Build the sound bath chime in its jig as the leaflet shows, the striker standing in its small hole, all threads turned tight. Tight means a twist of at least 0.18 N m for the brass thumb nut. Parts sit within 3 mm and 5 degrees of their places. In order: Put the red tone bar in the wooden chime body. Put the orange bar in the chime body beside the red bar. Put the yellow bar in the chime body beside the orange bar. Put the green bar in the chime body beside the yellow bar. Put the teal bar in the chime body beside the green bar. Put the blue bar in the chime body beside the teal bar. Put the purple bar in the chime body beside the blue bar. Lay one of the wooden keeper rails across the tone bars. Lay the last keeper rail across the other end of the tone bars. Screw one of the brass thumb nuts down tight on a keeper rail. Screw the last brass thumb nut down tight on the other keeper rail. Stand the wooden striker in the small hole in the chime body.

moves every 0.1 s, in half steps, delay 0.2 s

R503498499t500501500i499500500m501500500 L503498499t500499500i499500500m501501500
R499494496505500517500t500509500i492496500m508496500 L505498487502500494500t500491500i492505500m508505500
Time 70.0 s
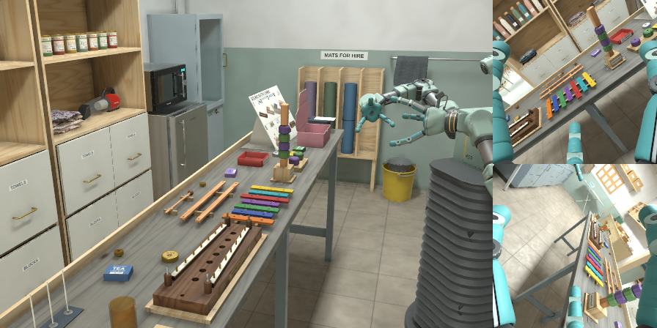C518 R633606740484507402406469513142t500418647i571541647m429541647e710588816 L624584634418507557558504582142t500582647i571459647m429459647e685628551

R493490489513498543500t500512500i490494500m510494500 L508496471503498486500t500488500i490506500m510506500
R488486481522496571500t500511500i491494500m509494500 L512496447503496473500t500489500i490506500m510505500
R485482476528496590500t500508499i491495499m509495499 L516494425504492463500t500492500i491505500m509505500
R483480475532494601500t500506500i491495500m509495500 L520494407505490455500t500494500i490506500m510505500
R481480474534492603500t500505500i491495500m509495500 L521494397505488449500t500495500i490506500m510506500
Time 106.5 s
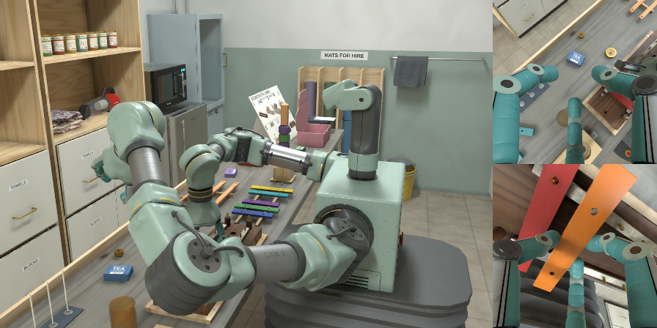C518 R473645523500600500532500595030t500473647i517513645m483512645e495592589 L436584489468567567564463567043t500530647i526485646m475485647e481584398

R504504501497502501500
R506510502493502502500
R505516504492502504500
R505516504
R503514503495500502500
R504514501497500501500
R504512501
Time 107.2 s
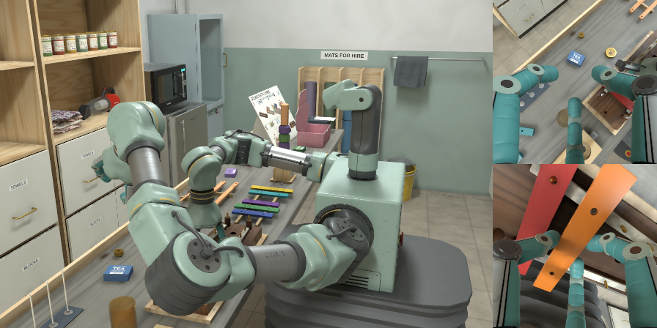C518 R474647523499600497532503595030t500473647i517513645m483512645e495595592 L436584489468567567564463568043t500530647i526485646m475485647e481584398

R504512501
hold
hold
hold
R502498501
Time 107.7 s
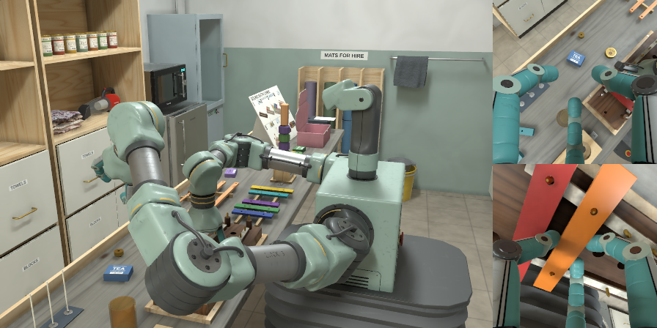C518 R474650523499600496532504595030t500473647i517512645m483513645e495597593 L436584489468567567564463567043t500530647i526485646m475485647e481584398

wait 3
R504498501
Rt500506498i500497500m500497500
Rt500501499i505500501m495500501
Rt500498500i509502502m491502502
Rt500497499i509502501m491502501
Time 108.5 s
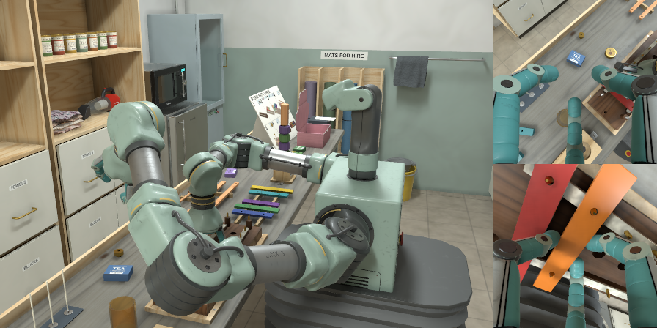C518 R474650523499600496532504595031t500473647i517513645m483513645e495597593 L436584489468567567564463567043t500530647i526485646m475485647e481584398

Ri508502501m492502501
Ri504501500m496501500
Ri501500500m499500500
R502494501i499500500m501500500
R504478501
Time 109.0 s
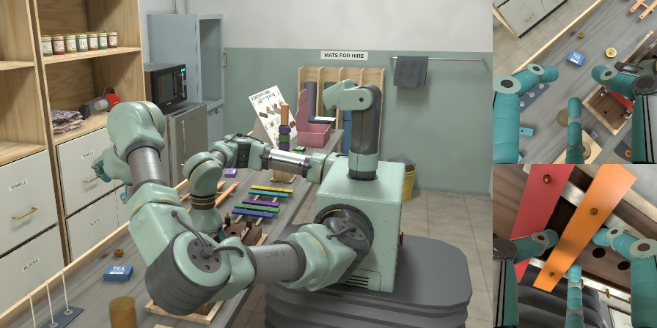C518 R474650523499600496532504595046t500470646i527515646m473515647e495597593 L436584489468567567564463567043t500530647i526485646m475485647e481584398

R502456505t500499501
R507430515t500500501
R513416534
R525428568t500501500e533460558
R536452602e547476589
R544478628501500498500e559496610
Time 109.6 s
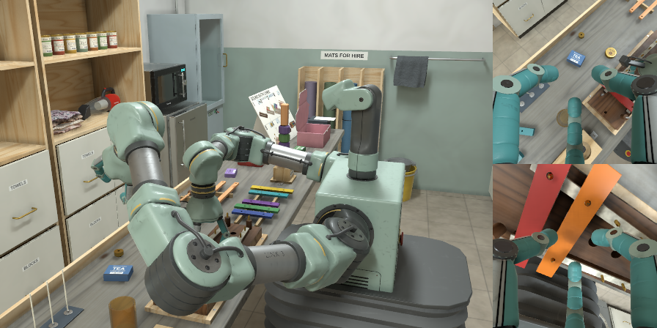C518 R474642525499600496532504595045t500469647i526515646m474515647e497591594 L435584489468567567564463567043t500530647i526485646m475485647e481584398

R549490638e571502618
R550496641503500499500
R551496639
R550498641
R550498641
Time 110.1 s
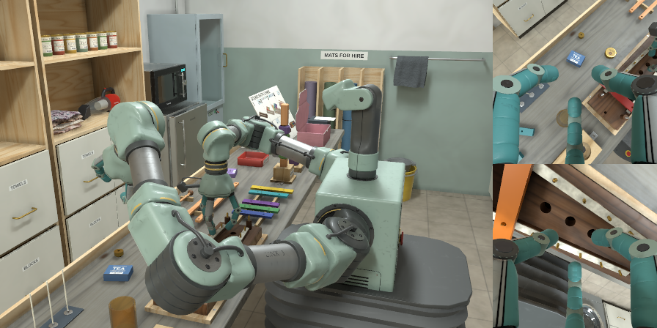C518 R482636548499600496532504595044t500470647i526515646m474515647e509589615 L436584489468567567564463567043t500530647i526485646m475485647e481584398

R548498640
R548498640503500499500
R548498640
R550498641
R548498640
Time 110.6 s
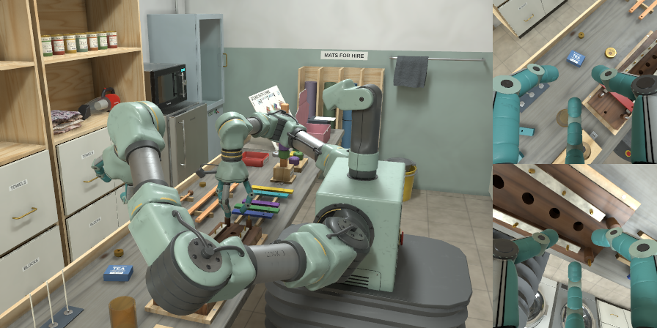C518 R490636574499600497532503595044t500470647i526515646m474515647e530589636 L436584489468567567564463567043t500530647i526485646m475485647e481585398

R549498638
R549498638
R549498638503500499500
R548496640
R548498640
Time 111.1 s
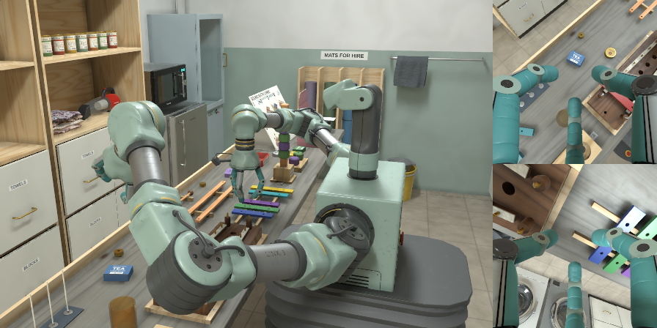C518 R500636604499600497532503595044t500470647i526515646m474515647e556590648 L436584489468567567564463567043t500530647i526485646m475485647e481585398

R549498638
R549498638502498501500
R549498638
R549498638504498499500
R549498638
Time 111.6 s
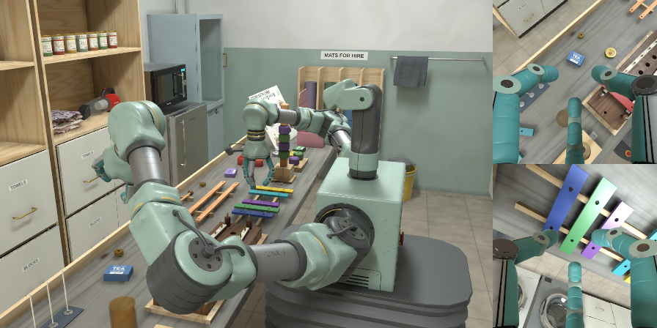C518 R510636633500600498532502595044t500470647i526515646m474515647e576593652 L436584489468567567564463567043t500530647i526485646m475485647e481585398

R549496638
R547498637
R546502633
R542516616
R534532595
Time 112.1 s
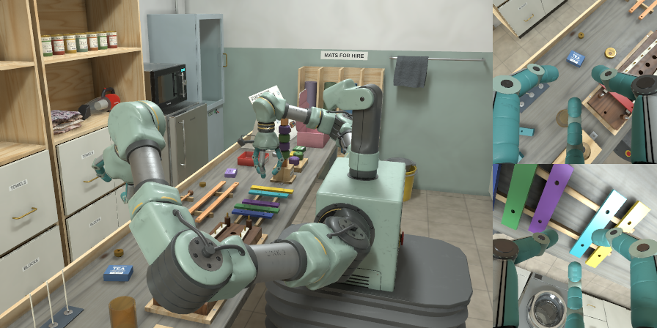C518 R518636658500600499532501595044t500470647i526515646m474515647e587596652 L436584489468567567564463568043t500530647i526485646m475485647e481585398

R525554566
R517568542
R509568522
R505558510
R503536503502500501500
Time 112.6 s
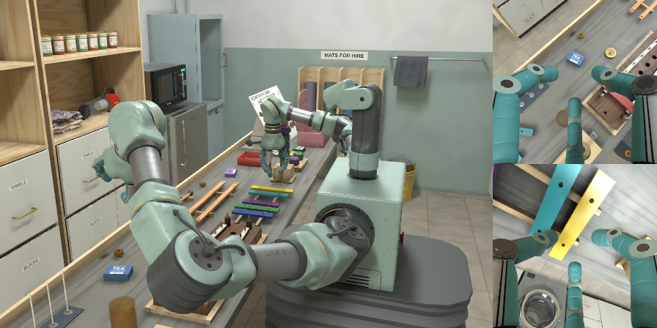C518 R525643680500600499531501595044t500470647i526515646m474515647e589599652 L436584489468567567564463568043t500530647i526485646m475485647e481585398

R503518499
hold
hold
hold
hold
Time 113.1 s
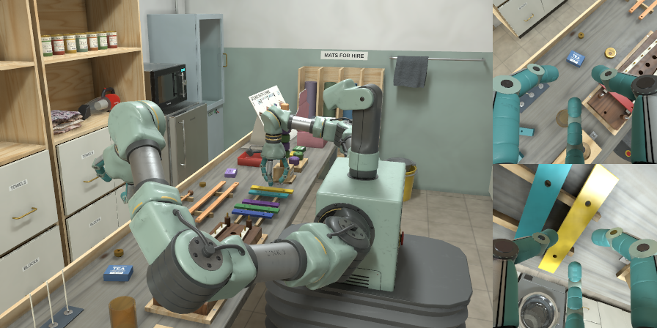C518 R526652681500600500531500595044t500470647i526515646m474515647e590601652 L436584489468567567564463568043t500530647i526485646m475485647e481584398

hold
R499496496
hold
R500494494
hold
R501496496
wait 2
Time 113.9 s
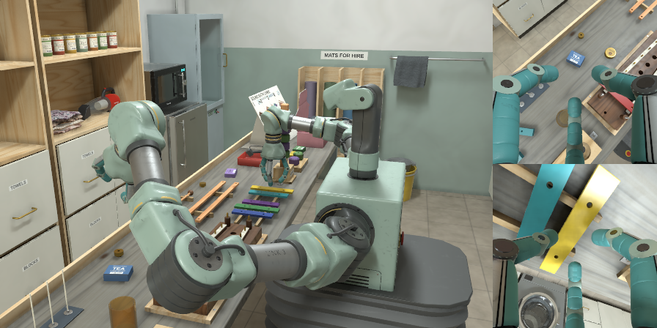C518 R526651681500600500531500595044t500470647i526515646m474515647e590601652 L436584489468567567564463568043t500530647i526485646m475485647e481584398

R503510499
R503522499
R503528499500502500500
R501528498
R501522498
R501518498
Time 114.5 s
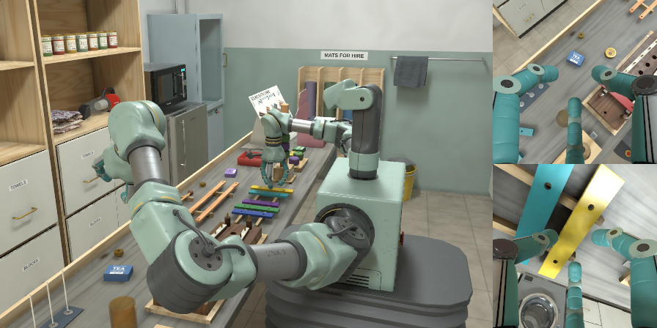C518 R526655681500600500532500595044t500470647i526515646m474515647e590602652 L436584489468567567564463568043t500530647i526485646m475485647e481584398

R503516499
R503514499
hold
hold
hold
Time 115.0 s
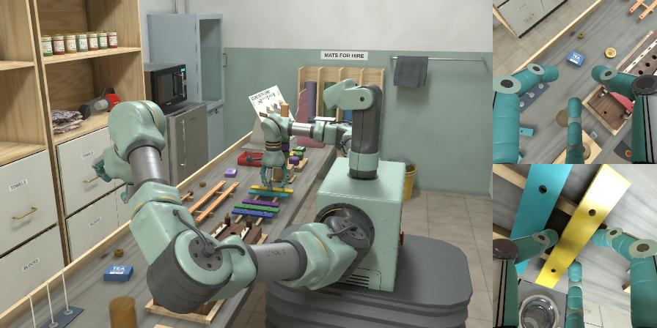C518 R526659681500600500532500595043t500470647i525515646m475515646e590603652 L436584489468567567564463568043t500530647i526485646m475485647e481584398

Rt500505500i498498501m502498501
Ri497498501
Rt500505500i497498501m503498501
Rt500502499i499499500m500499500
Rt500506498i495496498m504496498
Rt500508497i493494496m507494496
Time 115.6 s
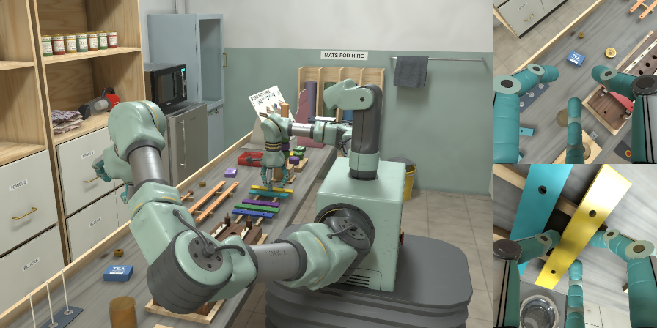C518 R526659681500600500532500595038t500472647i523514647m478514647e590604652 L436584489468567567564463568043t500530647i526485646m475485647e481585398

hold
Rt500509497
Ri496495498m504494498
Rm503494499
hold
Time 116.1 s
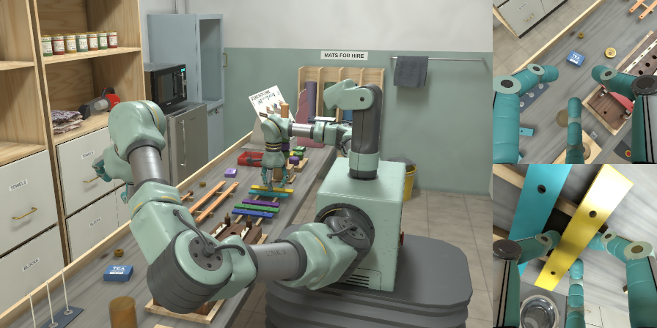C518 R526660681500600500532500595032t500473647i519513645m482513645e591604652 L436584489468567567564463568043t500530647i526485646m475485647e481584398

Ri497494498
hold
R501488496
R501470496i498494499m502493498
R500442494
